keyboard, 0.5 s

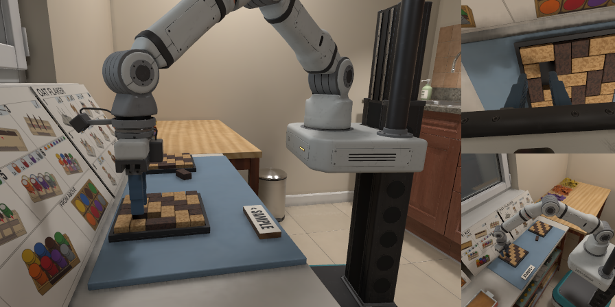R -161 211 498, 0 100 0, -15 0 99, 31. Camera 278, 0 23 97, 100 -1 0

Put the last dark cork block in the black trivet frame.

> d9 r7 w104 e20
